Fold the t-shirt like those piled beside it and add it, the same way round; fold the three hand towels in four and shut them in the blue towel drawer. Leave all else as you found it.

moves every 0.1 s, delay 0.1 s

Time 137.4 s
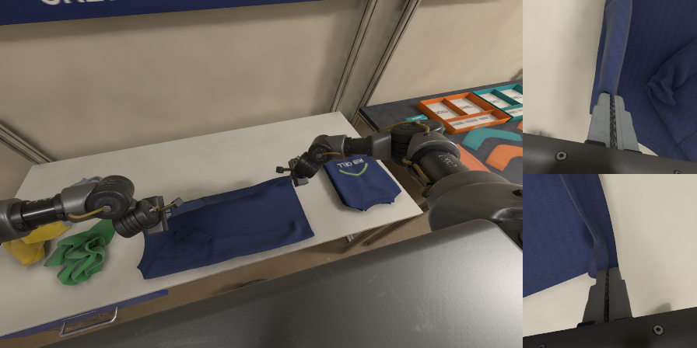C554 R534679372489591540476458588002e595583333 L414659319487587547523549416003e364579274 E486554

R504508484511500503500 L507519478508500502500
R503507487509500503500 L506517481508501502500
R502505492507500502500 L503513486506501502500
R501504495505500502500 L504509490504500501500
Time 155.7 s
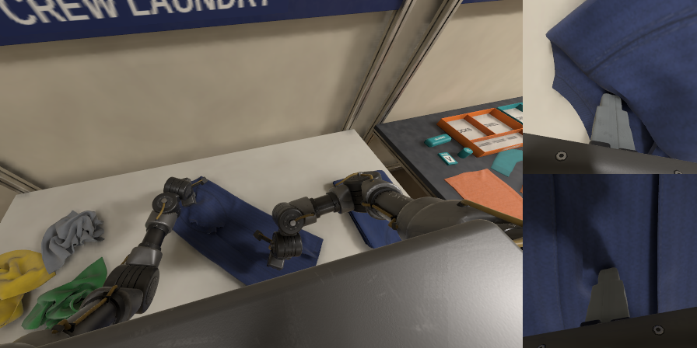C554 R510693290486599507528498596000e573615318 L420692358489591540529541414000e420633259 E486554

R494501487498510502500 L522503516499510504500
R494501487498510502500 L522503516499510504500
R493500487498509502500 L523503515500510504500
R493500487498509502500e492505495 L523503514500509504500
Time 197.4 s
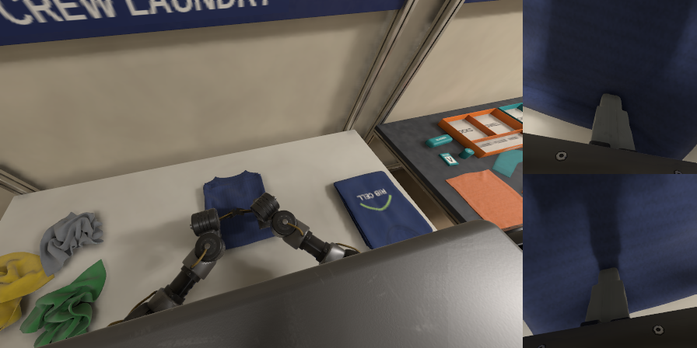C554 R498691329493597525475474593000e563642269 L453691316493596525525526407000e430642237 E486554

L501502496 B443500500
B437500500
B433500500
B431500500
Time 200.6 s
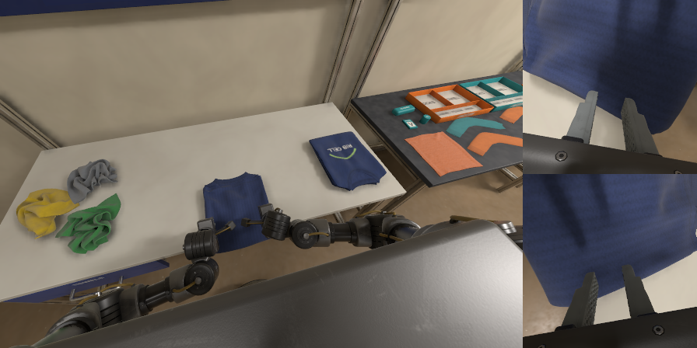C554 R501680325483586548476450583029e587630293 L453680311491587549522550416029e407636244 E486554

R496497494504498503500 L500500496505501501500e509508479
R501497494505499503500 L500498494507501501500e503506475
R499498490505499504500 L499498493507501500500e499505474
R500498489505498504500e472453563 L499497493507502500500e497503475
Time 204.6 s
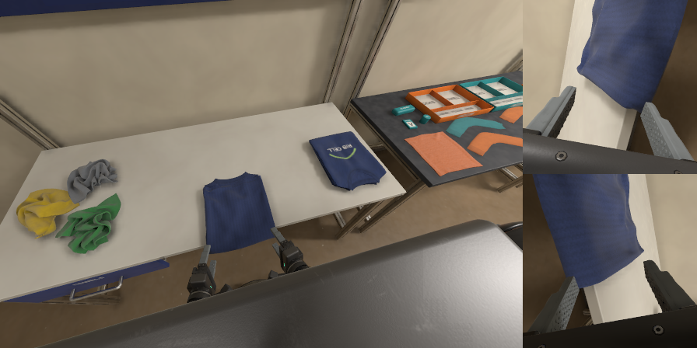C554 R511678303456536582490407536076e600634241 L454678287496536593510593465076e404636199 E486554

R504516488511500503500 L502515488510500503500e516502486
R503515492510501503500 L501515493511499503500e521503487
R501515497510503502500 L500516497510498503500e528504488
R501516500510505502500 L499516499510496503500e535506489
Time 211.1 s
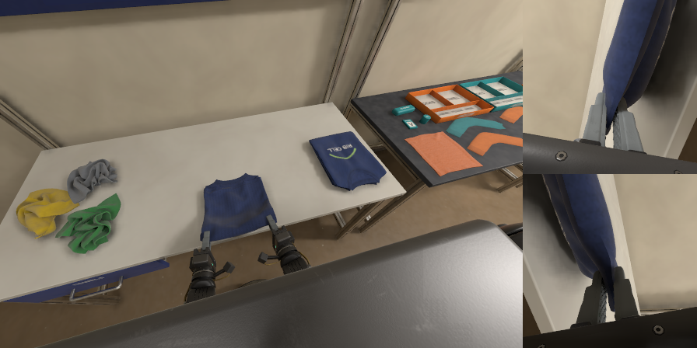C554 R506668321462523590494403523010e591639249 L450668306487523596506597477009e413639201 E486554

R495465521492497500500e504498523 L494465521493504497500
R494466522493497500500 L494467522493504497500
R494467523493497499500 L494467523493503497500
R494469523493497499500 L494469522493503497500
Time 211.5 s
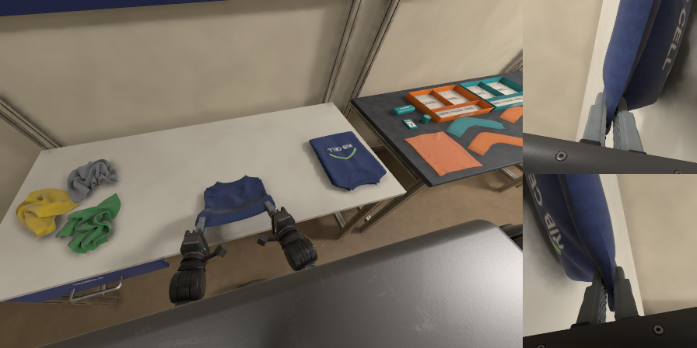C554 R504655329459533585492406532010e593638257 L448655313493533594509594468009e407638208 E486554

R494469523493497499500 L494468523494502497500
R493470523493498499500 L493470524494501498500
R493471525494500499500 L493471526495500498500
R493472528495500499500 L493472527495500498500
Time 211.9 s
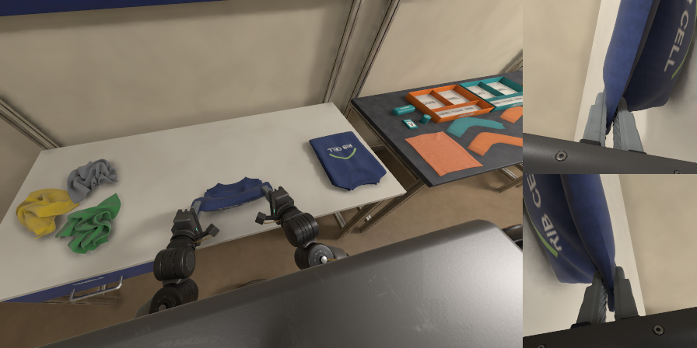C554 R501643337456541580489409541010e589638267 L445643322497541591511591459009e406639218 E486554

R493473530495500498500e477497536 L492473529495500498500e507498542
R492474530495500498500e477494539 L492474530494500499500e508496545
R492474530494500499500 L492474531494500499500e510494546
R492474530495500499500e484488539 L492474529495500499500e513492546
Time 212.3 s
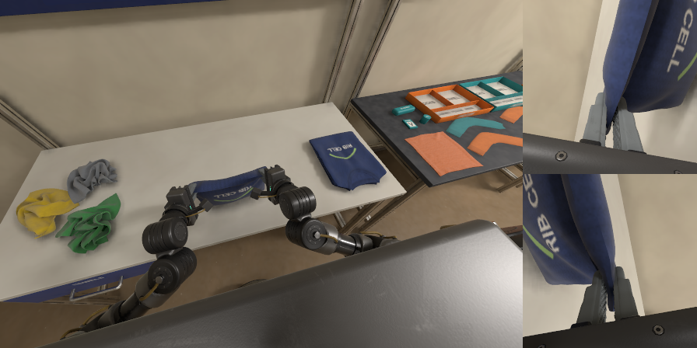C554 R498632348457547577487413547010e580637280 L442632333498547588513587453009e409638233 E486554

R493475526495500499500e484493524 L493476526495499499500e509489549
R493477521496500499500e471505499 L496478522496500499500e488474562
R495479519496500499500e457511483 L496479520496500499500e452452568
R495477519496500499500e447509488 L492477520495500499500e446449558
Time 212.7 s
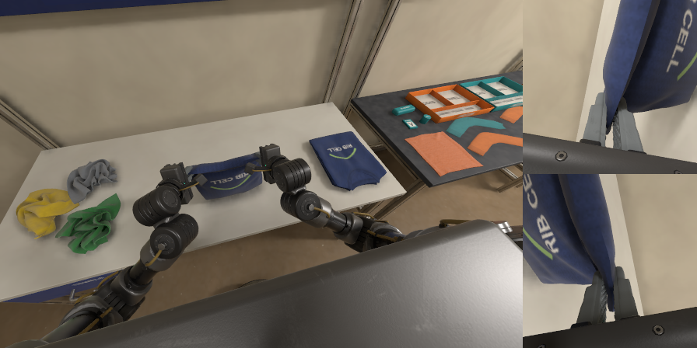C554 R495623359458553574486416552010e573634290 L440623343499553585514584448009e410633253 E486554

R494472521496500499500 L488473522494499499500e470464538
R493468524496500499500 L491468522495500498500e500483525
R495466525496500499500 L495465523496500498500e514492521
R497464523496500499500 L497464521496500499500e516491522
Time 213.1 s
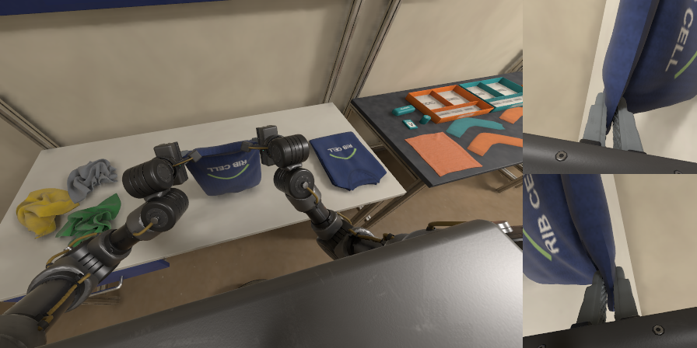C554 R493613367459558571484419557009e555635290 L438613352499558582516581443009e399619270 E486554

R498464518496500499500 L496464518496500499500e508484524
R497464509497500499500 L496465509497500499500e498477524
R498467500497501499500 L498467501498500499500e489474521
R501470492 L501471492e484475515
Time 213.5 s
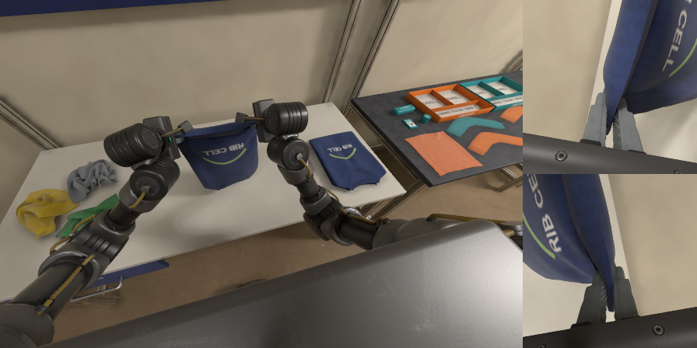C554 R491599374460562567483423561009e545626303 L435599359500562579517578439009e401613279 E486554

R504476488 L503476488499500500500
R504484489 L504484488
R503490492 L503489492
R501496496 L501496496
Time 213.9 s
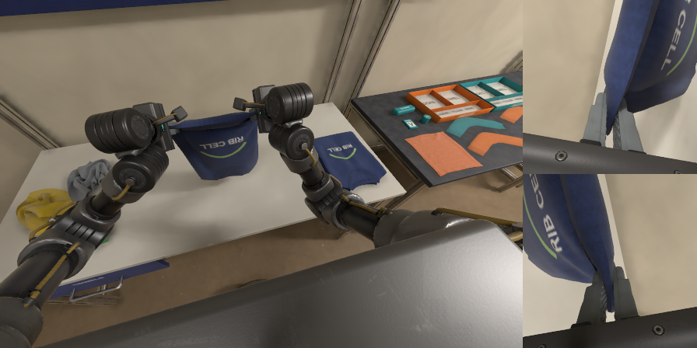C554 R492590371461563567483423562009e547620312 L436590356500563578517577438009e395604284 E486554

hold
hold
hold
hold
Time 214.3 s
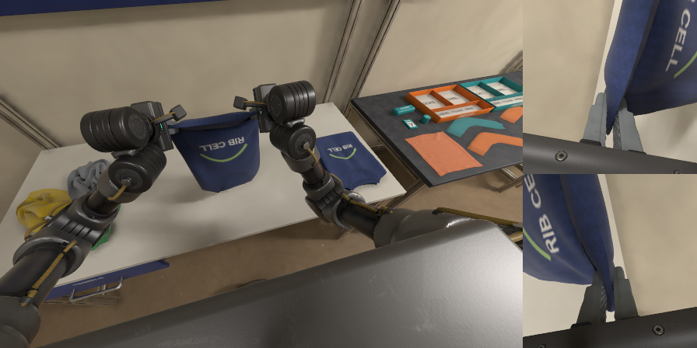C554 R492589370461563567483423562009e547620312 L437589355500563578517577438009e395603284 E486554

hold
hold
hold
hold
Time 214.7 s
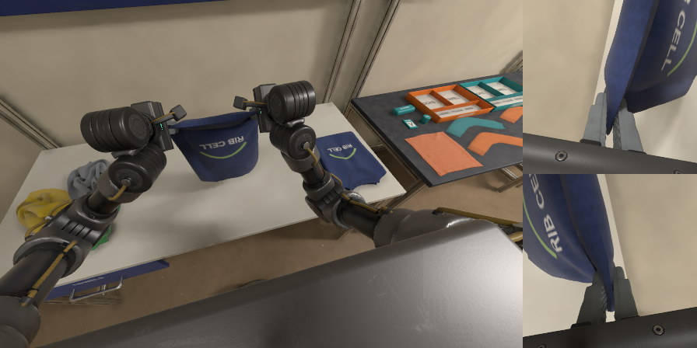C554 R492589370460563567483423562009e547620312 L436589355500563578517577438009e394603284 E486554

hold
E495499
E474494
E442485
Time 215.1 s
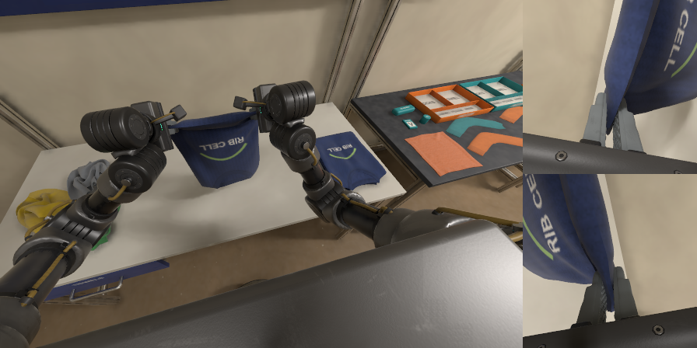C554 R492589370460563567483423562009e547620312 L436589354500563578517577438009e394603284 E486554

E408476
E384469
E376467
E387470
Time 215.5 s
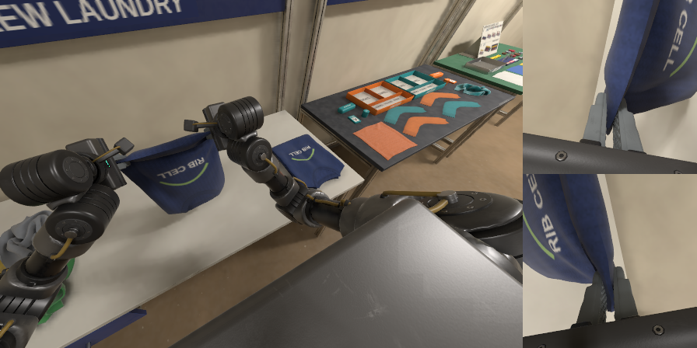C549 R450590359442563551465423554009e519621322 L401590328476563574535577446009e383605248 E468550

E415477
hold
hold
hold
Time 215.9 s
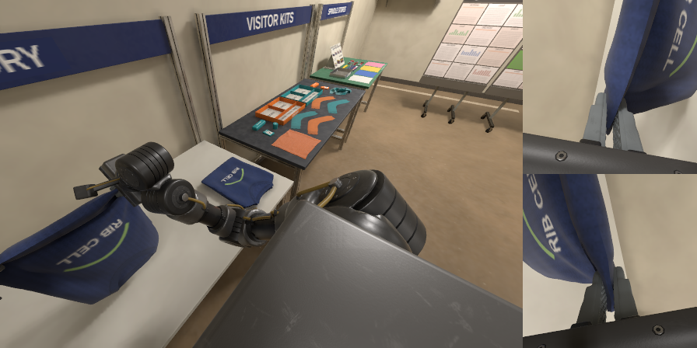C543 R402593327426563524446423535009e481624320 L370593279449563559554577465009e385608198 E444543

hold
hold
hold
hold
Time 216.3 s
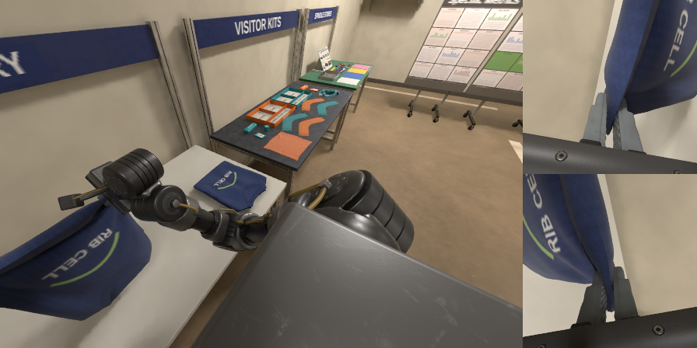C543 R399593325425563522445423534009e479624320 L369593275447563557554577466009e386608195 E443543

hold
E502501
E518505
E547513
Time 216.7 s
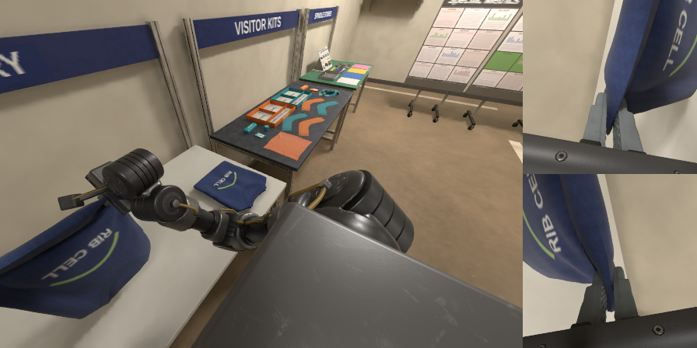C543 R399593325425563522445423534009e479624320 L369593276447563557554577466009e386608195 E443543

E582522
E610529
E624533
E619531
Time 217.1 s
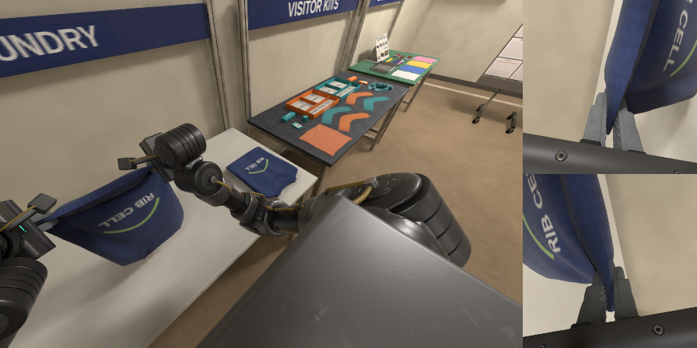C547 R429591349434563541457423547009e504622323 L386591310464563569543577453009e381606228 E458547

E595525
E560516
hold
hold
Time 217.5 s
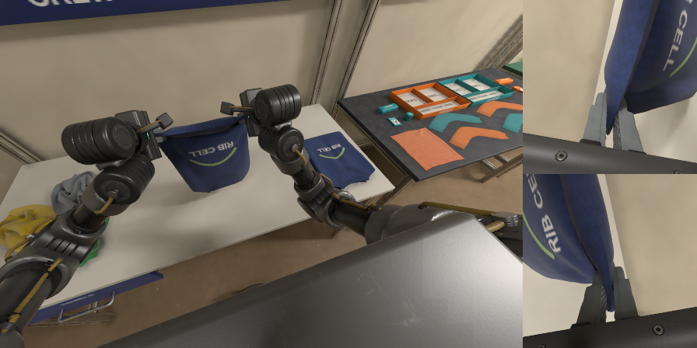C554 R487589369458563565481423561009e544620314 L432589352497563578519577439009e392604280 E483554

hold
hold
hold
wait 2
B499500503
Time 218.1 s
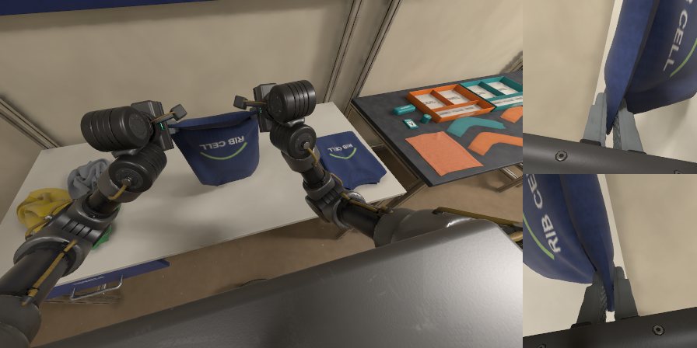C554 R493589370461563567483423562009e547620312 L437589355500563578517577438009e395603284 E486554

B498500509
B497500517
B496500525
R498499499 L498499498 B495500531
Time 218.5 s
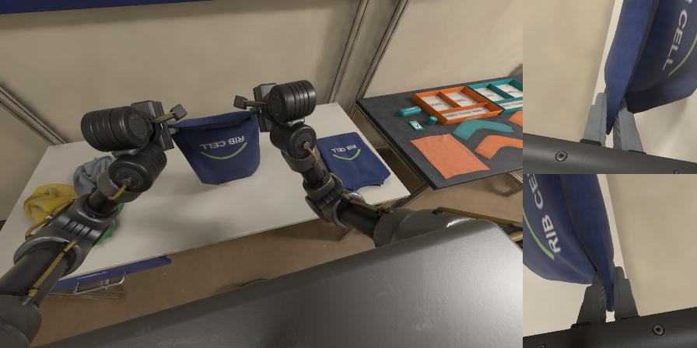C554 R493589370460563567483423562009e548620312 L437589355500563578517577438009e395603285 E486554

R498499499 B493500537
B492500543
R500499498500499500500 B491500549
B491499555
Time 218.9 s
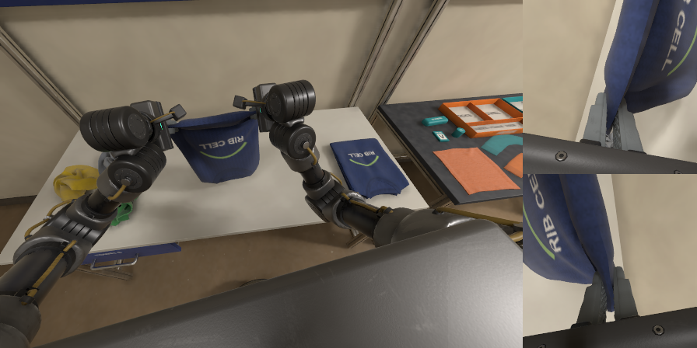C554 R492589370461563567483423562009e549620312 L436589355500563578517577438009e395603286 E486554

R499500499 L499500499 B490499561
B488499565
B487499569
L500499498 B487499574
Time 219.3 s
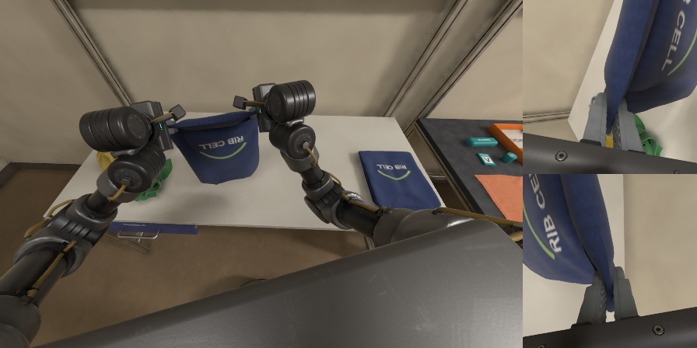C554 R492589370460563566483424562009e549620311 L436589354500563578517577438009e396604287 E486554

R500498498 B487499577
B486499579
B485499582
L500499499500499500500 B485499585
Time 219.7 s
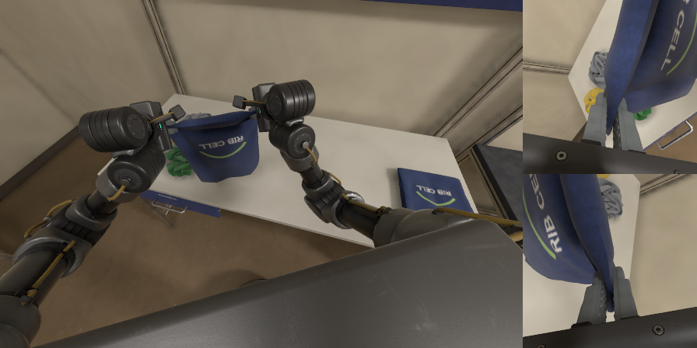C554 R492589370460563567483424562009e546620312 L436589354500563578517577438009e394604284 E486554

B485499586
B485499587
B484499588
B484499587
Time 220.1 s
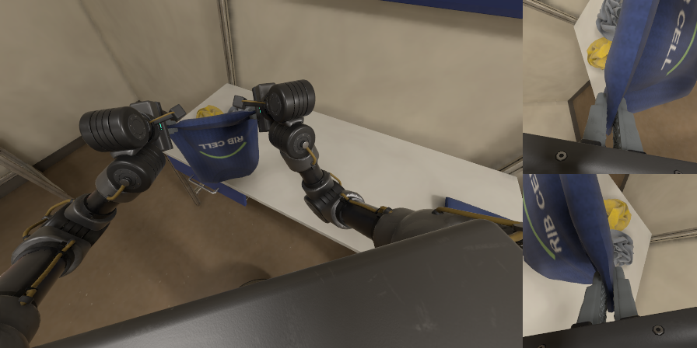C554 R492589370460563567483424562009e549620311 L436589354500563578517577438009e396603288 E486554

B485499586
B486499585
B485498584
B485499581
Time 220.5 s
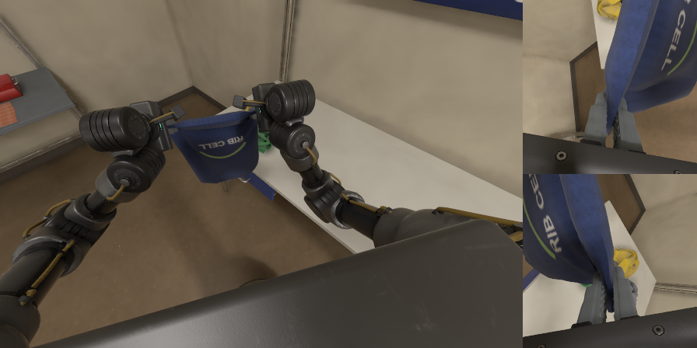C554 R492589370460563567483424562009e549620311 L436589354500563578517577438008e396603288 E486554

B486499578
L501499499 B487499573
B487499572
B488499566
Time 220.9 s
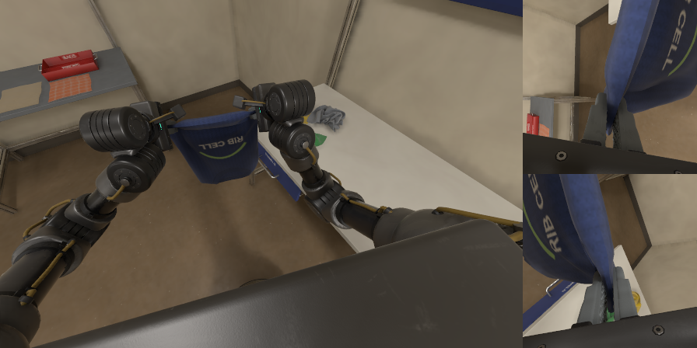C554 R492589370460563567483424562009e549620312 L436589354500563578517577438008e396603288 E486554

R501500500 B490499561
B490499556
B491499551
B492499545
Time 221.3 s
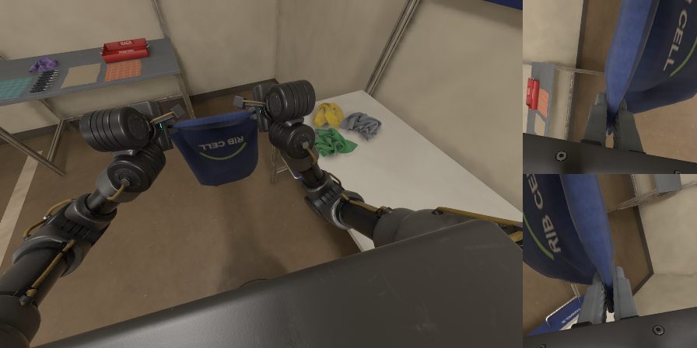C554 R492589370460563567483424562009e548620311 L436589354500563578517577438008e395603287 E486554

R502499499 B494499537
L502500501 B495499531
L502500501 B496499524
B496499518
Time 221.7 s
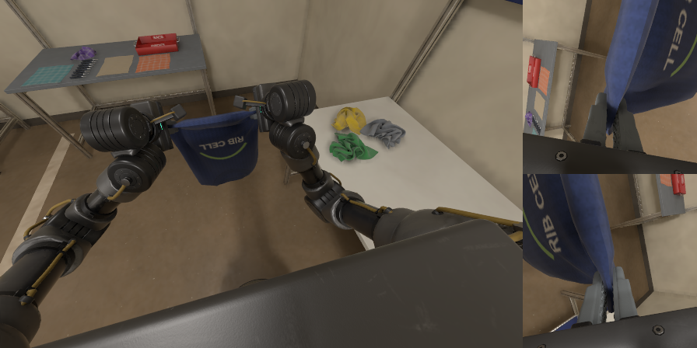C554 R492588370460563567483423562009e548620312 L436589355500563578517577438008e395603286 E486554

R502500500 L501499500 B498499511
B498499505
L501500501500500499500 B492499501
B480499499
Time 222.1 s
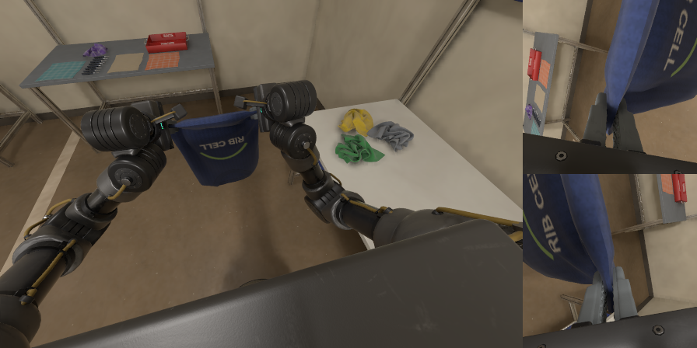C554 R493589370460563567483424562009e547620312 L437589355500563578517577438008e394603285 E486554

B466499497
B454500495
L502495491 B444500494
B439500495
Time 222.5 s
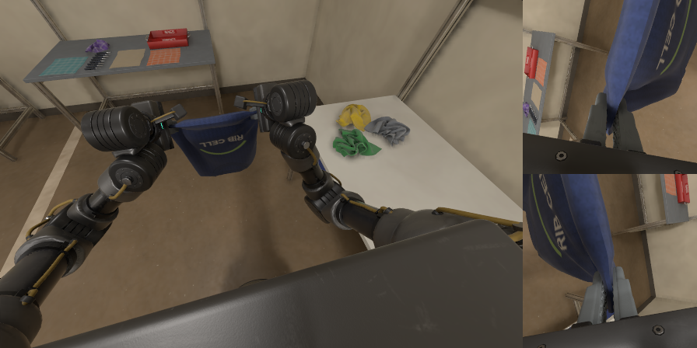C554 R493589370460563566483424562009e546620313 L437589355500563577517576438008e395603286 E486554

B437500496
B438501496
B441501496
L500500501500500500500 B450501498
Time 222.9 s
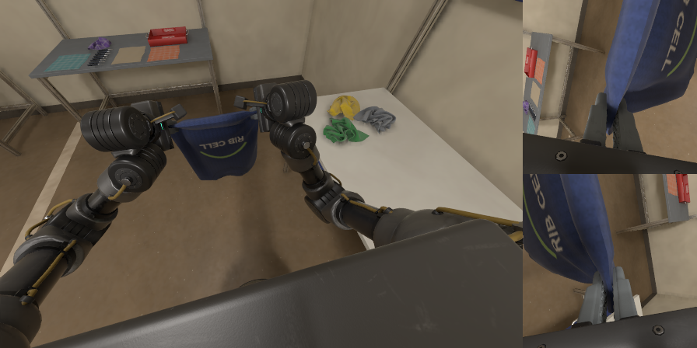C554 R493589370460563567483423562009e546620315 L437589355500563578517577438008e394603287 E486554

B460500500
B472500500
L498502504 B486500499
B496500496
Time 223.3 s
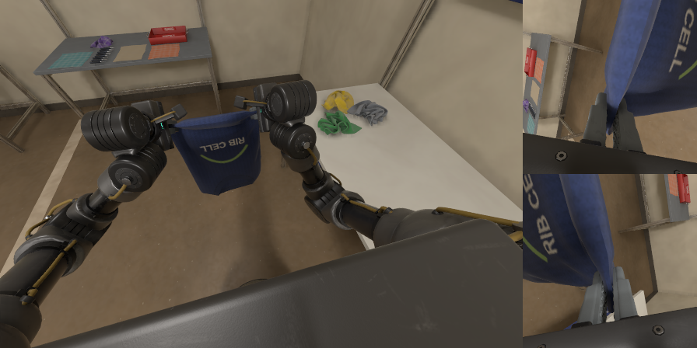C554 R492588370460563567483423562009e546620314 L437588355500563578517577438008e394604287 E486554

B500501494
B499501488
B497501481
B495501474
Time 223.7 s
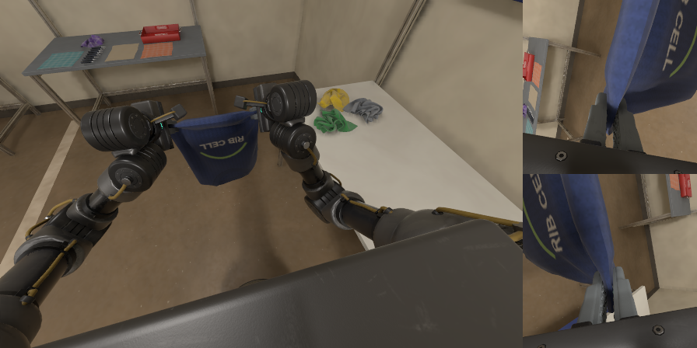C554 R493589370460563566483424562009e546620311 L437589354500563577517576438008e395603283 E486554

R502498497 L502498497 B494501467
B493501460
L501501502 B492501454
R501500501500501500500 B491501448
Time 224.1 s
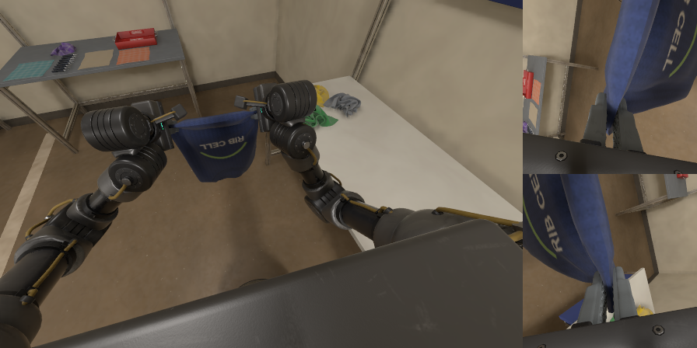C554 R493589370460563567483423562009e545620313 L437589355500563578517577438008e393603283 E486554

R502499499 L502499499 B490501444
B489501439
B488501434
B488501431
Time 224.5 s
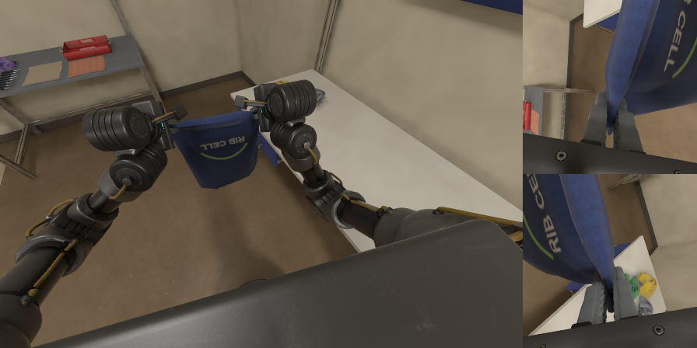C554 R493589370461563567483423562009e545620314 L437589355500563578517577438008e393603282 E486554

L500500500500501500500 B487501426
B487501423
R501499499 B486502419
B486502417
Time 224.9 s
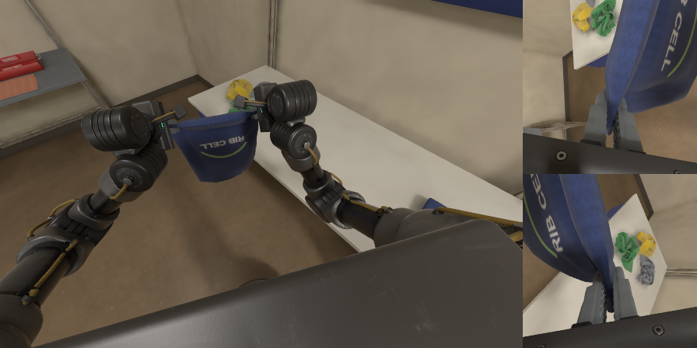C554 R493589370461563567483424562009e544620314 L437589355501563578517576438008e393604281 E486554

R502499499 B485502417
L500499499 B485502415
B485502413
B485502414
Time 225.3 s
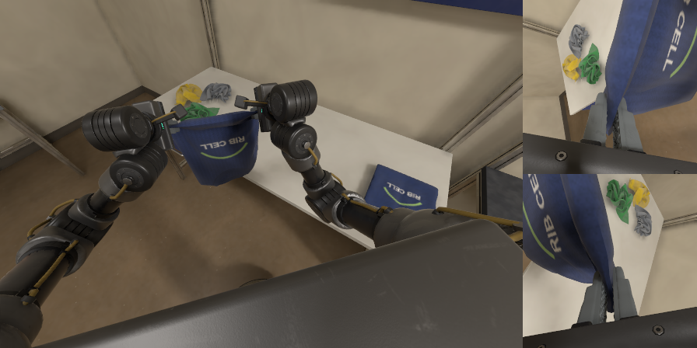C554 R493589370461563567483423562009e544620314 L437589355501563578517576438008e393604282 E486554

B485502412
L501499499 B485502414
B485502414
B486502416
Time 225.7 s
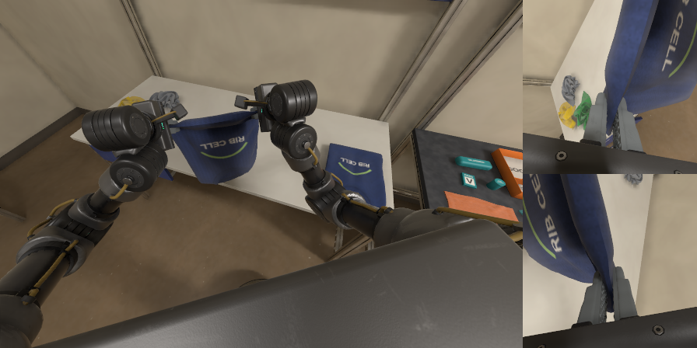C554 R493589370461563567483423562009e544620314 L437589355501563578517576438008e393604281 E486554

B486502418
B486502419
B487502423
B488502427
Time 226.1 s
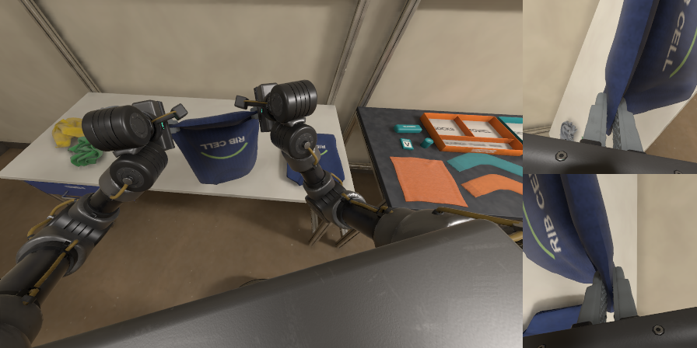C554 R493589370461563567483423562009e544620314 L437589355501563578517576438008e393604282 E486554

B488502430
B489502435
B490502439
L499499499 B491502444
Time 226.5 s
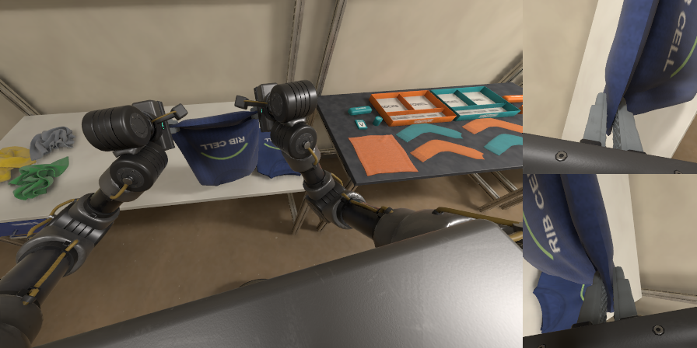C554 R493589370460563567483423562009e545620313 L437589355501563578517576438008e394604283 E486554

R499500499 B492502449
L499500499 B493502455
B493502460
R499499500 L499500499 B495502467
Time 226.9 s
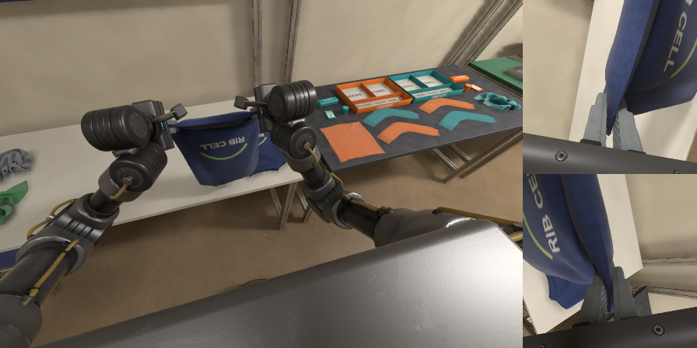C554 R493589370461563567483423562009e546620313 L437589355501563578517576438008e394604283 E486554

B496501473
B497501478
L498500500 B498501484
R499500500 B499501491
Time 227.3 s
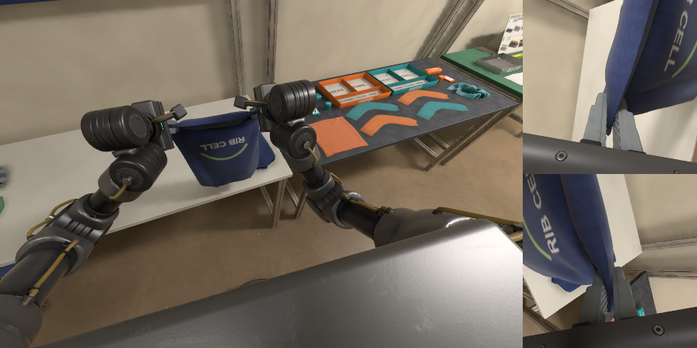C554 R493589370461563567483423562009e547620312 L437589355501563578517577438008e395604284 E486554

hold
hold
hold
hold
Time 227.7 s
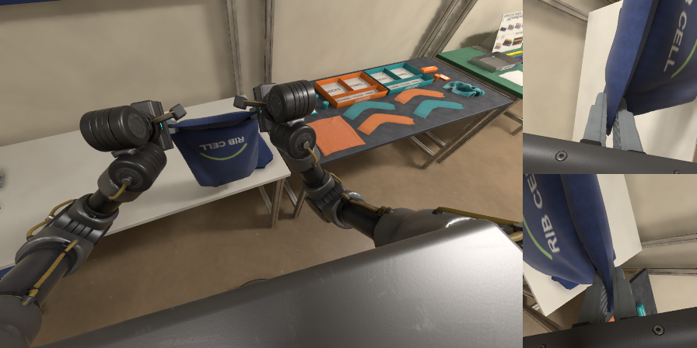C554 R493589370461563567483423562009e547620312 L437589355501563578517577438008e395604284 E486554

hold
B500500500
hold
hold
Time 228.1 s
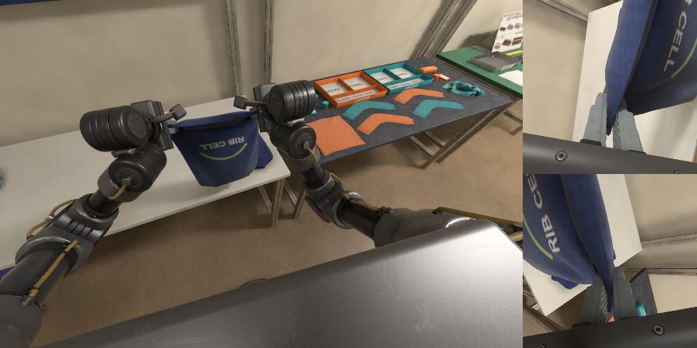C554 R493589370461563567483423562009e547620312 L437589355501563578517577438008e395604284 E486554

hold
hold
hold
hold
hold
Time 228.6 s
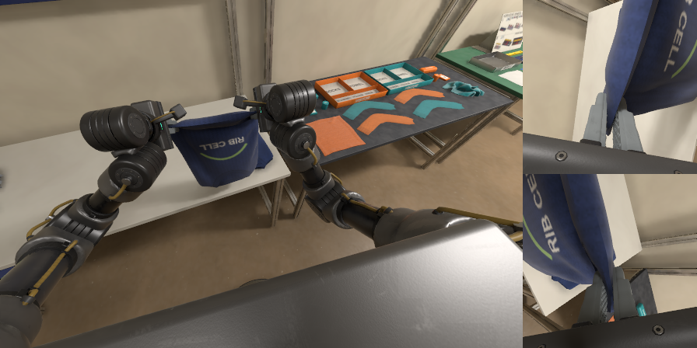C554 R493589370461563567483423562009e547620312 L437589355501563578517577438008e395604284 E486554

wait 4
R502501500 L502501500
R504504500 L504504500
R508508501500500500500 L508508499500499500500
R512511502500500499500 L512511499
R515515503 L516514499499498500500
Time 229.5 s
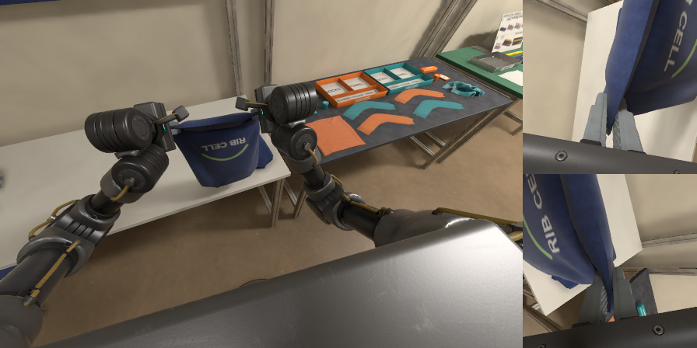C554 R494590370461563567483423562009e548621311 L438590355500563578517576438008e396604284 E486554

R518518504500500498500 L520518499499498500500
R520520504 L521519499499498500500
R520519504499500498500 L521519499499498500500
R519519504 L521519499499498500500
